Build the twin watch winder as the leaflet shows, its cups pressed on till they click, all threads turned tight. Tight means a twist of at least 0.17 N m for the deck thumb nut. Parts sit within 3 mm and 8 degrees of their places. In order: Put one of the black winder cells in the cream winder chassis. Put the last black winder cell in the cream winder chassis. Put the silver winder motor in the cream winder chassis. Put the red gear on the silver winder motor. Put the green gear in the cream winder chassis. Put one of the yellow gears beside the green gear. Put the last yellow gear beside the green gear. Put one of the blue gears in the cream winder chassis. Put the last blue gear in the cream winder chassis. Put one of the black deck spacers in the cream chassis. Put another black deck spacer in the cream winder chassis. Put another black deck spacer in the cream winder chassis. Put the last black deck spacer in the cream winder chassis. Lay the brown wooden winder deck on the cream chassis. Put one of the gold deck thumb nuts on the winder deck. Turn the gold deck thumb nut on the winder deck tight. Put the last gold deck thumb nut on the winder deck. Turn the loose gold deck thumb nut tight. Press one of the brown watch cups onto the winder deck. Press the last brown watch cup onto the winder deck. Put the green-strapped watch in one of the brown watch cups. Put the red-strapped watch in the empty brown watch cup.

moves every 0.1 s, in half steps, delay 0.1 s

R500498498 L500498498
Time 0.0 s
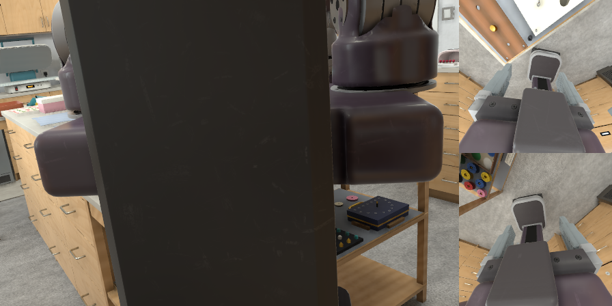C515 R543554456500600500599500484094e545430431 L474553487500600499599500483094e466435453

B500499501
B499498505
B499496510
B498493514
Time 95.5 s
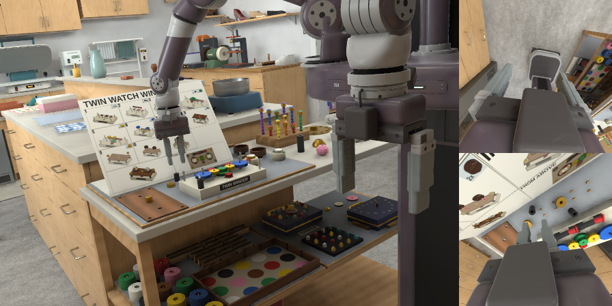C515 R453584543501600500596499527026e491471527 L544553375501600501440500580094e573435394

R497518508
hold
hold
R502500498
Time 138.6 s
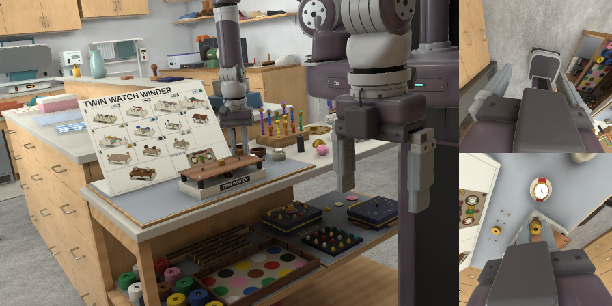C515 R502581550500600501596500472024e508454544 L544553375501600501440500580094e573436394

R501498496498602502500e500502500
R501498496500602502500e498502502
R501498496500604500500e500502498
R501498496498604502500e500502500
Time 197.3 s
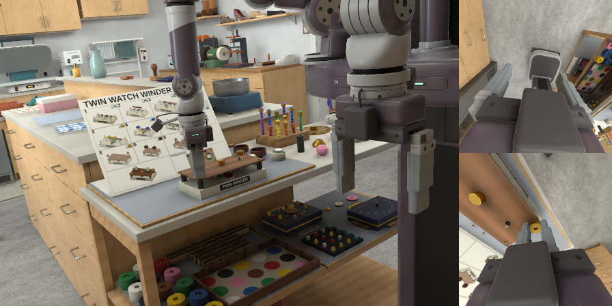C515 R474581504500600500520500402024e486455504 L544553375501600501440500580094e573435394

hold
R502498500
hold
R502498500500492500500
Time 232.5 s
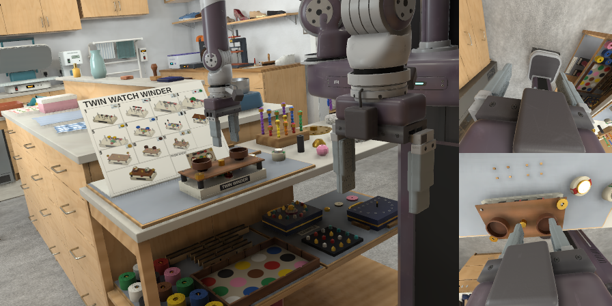C515 R495570537500600500575500566054e502443530 L544553375501600501440500580094e573435394

R575502571
R572504573
R570506575
R572510575
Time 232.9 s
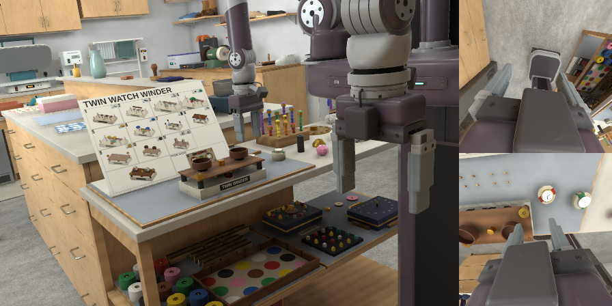C515 R513572554499600500575501566054e518445549 L544553375501600501440500580094e573435394

R572516575
R568524573
R559532565
R547538553
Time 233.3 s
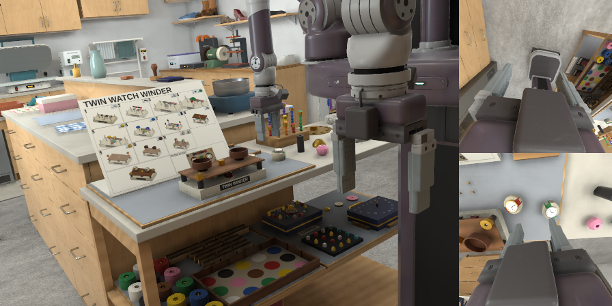C515 R526577567499600500575501566054e529449559 L544553375501600501440500580094e573435394

R529538535
R513534520
R505518511
R501504504e509510477
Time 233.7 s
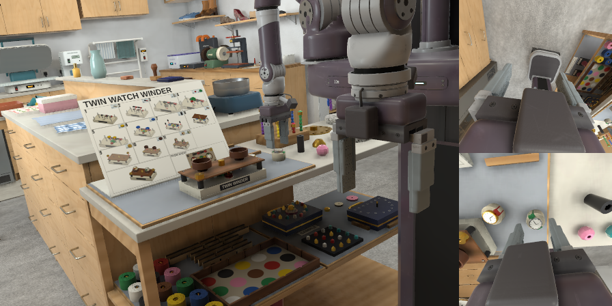C515 R532586573500600500575501566054e535458566 L544553375501600501440500580094e573435394

Re507504477
Re507504479
hold
hold
R501506496
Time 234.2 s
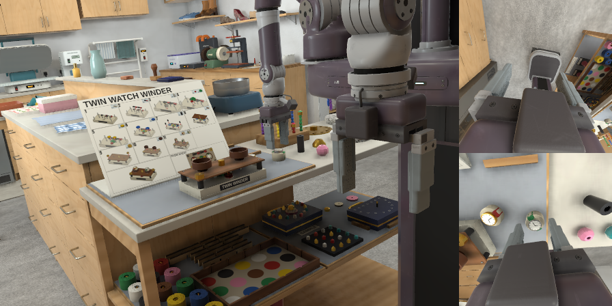C515 R532586573500600500575500566054e535459565 L544553375501600501440500580094e573435394

R501514492
R501516494
R503518496
R502518498
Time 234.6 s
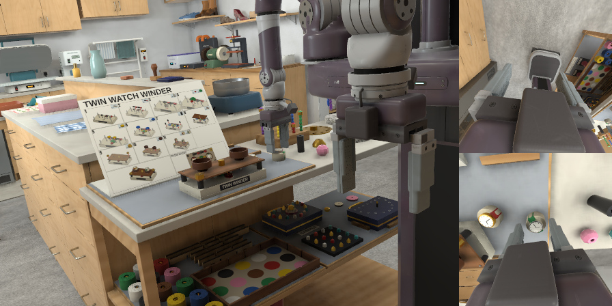C515 R532589573500600500575500566054e535461565 L544553375501600501440500580094e573435394

R500516500
R500510500
R502506498
hold
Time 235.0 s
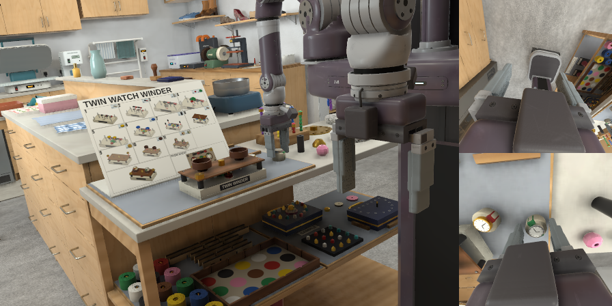C515 R532593572500600500575500566054e535466565 L544553375501600501440500580094e573435394

hold
hold
R500500500500498500497
hold
R502498498500500500497
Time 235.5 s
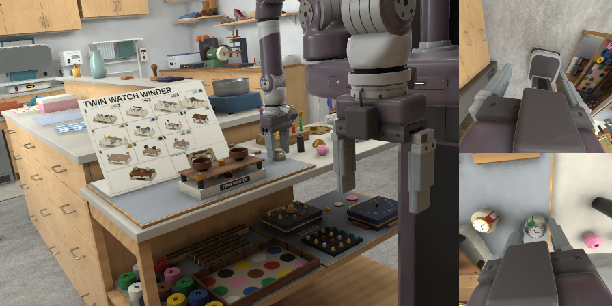C515 R532593573500600500575500566051e535466565 L544553375501600501440500580094e573435394

hold
R502498498500500500497
hold
R500498498500500500497
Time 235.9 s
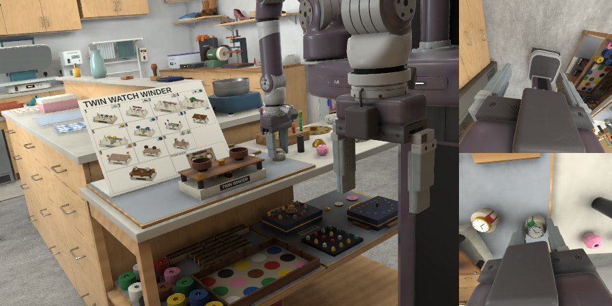C515 R532593573500600500575500566045e535466565 L544553375501600501440500580094e573435394

hold
R502498498500500500497
hold
R502498498500500500497
R500498500
R500498500500500500497
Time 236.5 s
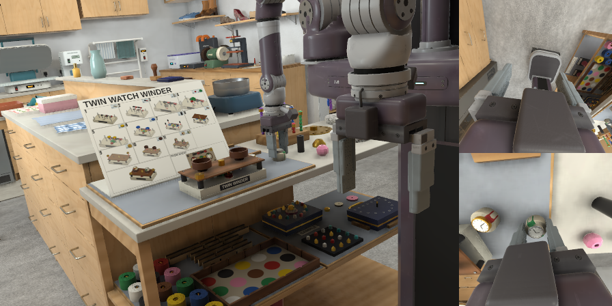C515 R532593573500600500575500566042e535466565 L544553375501600501440500580094e573435394

hold
hold
R502486498
R501472496
R494458489500504500500
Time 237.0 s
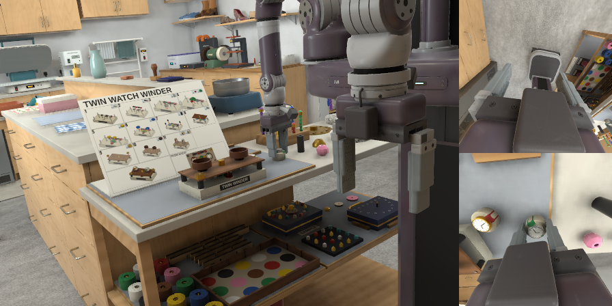C515 R532591573500600500575500566042e535463564 L544553375501600501440500580094e573435394

R485448480500510500500
R471448463500514500500
R461452450500518502500
R456456443500520502500
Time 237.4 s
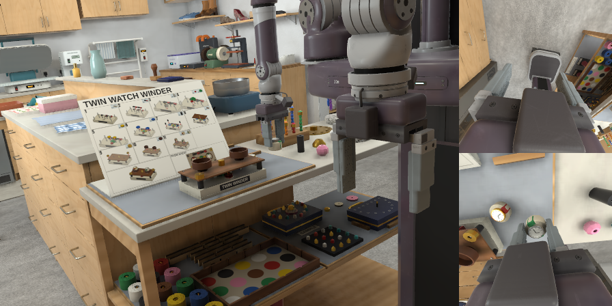C515 R527580567500600500580500560042e530452558 L544553375501600500440500580094e573435394

R454460441500520500500
R452464439500520500500
R455466437500520500500e452468453 Le502500500
R455468435498520500500
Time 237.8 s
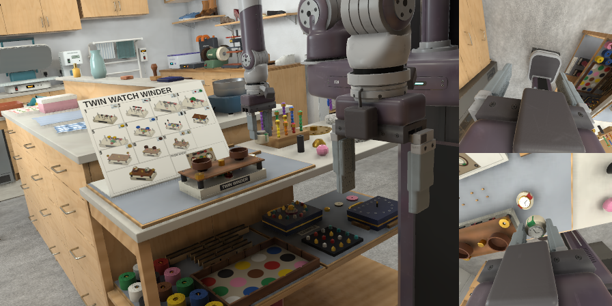C515 R516571555500600500588500547042e520443546 L544553375501600500440500580094e573436394

R453472435498520500500
R449480436500520500500
R450488440500518500500
R462502458500514500500
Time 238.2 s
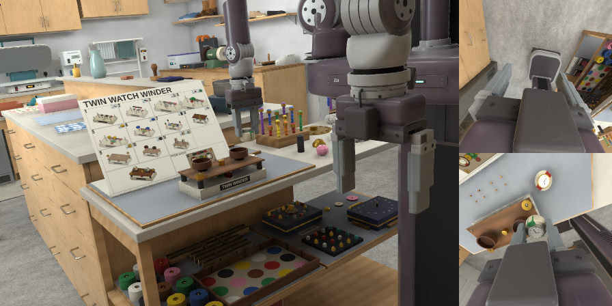C515 R506567543500600500594500534042e513440537 L544553375501600500440500580094e573436394

R475514476500512500500
R487512492
hold
hold
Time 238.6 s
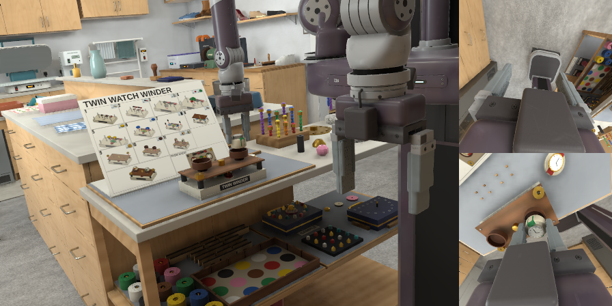C515 R500569536500600501597499526042e507442532 L544553375501600501440500580094e573436394

hold
hold
hold
R502500500
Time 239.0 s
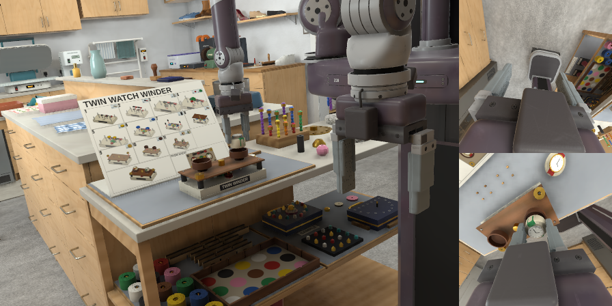C515 R500569536500600500596500526042e507442532 L544553375501600501440500580094e573436394

R500504500
R500508498
R502512498
R502518500
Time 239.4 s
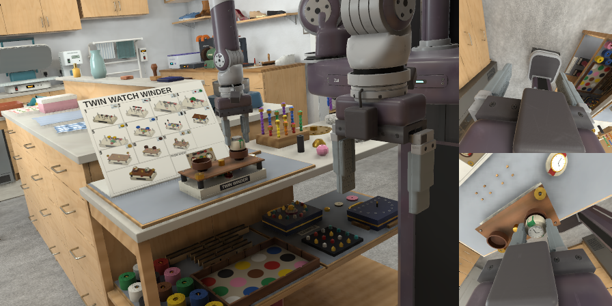C515 R500571536500600500596500526042e506444532 L544553375501600501440500580094e573436394

R502520500
R502514498
R504506499
Re524506489
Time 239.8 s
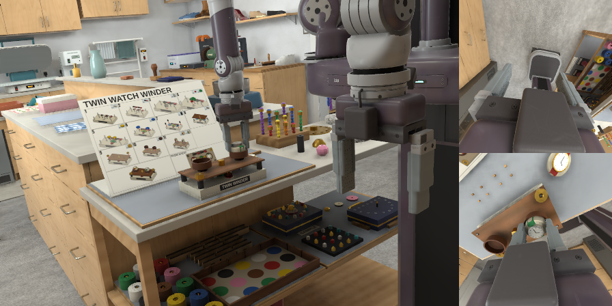C515 R500575536500600500596500526042e506447532 L544553375501600501440500580094e573436394

R502498500e524504489
Re520502491
Re518502490
Re524504485
Re524504485
R502498498500500500507
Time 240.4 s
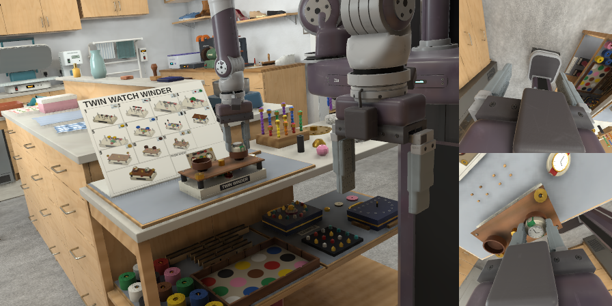C515 R500575536500600500596500526042e506448532 L544553375501600501440500580094e573436394

hold
R502496500
R502486500
R504474501
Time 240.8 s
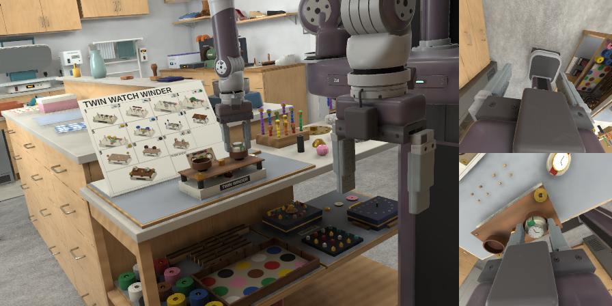C515 R500575536500600500596500526049e506447532 L544553375501600501440500580094e573436394

R507460509500502502500e531466492 Le498500500
R511454522500504500505e539462498
R519478549500508500500e532486527
R527510577500512500500e526516558
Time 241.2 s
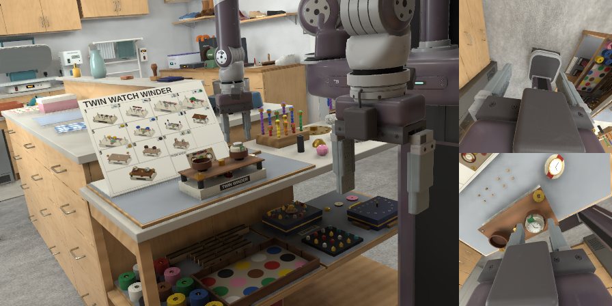C515 R501566540500600500597500524054e513441534 L544553375501600501440500580094e572435394

R528534585498512500500e525538566 Le498502500
R529548581500512500500
R524556568502512500500
R521558554502510500500
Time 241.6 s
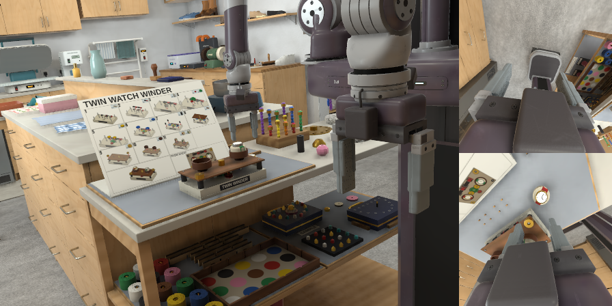C515 R507575557500600499599501515054e518450548 L544553375501600501440500580094e572435394

R514552532502508500500
R508542515502506500500
R505524505
hold
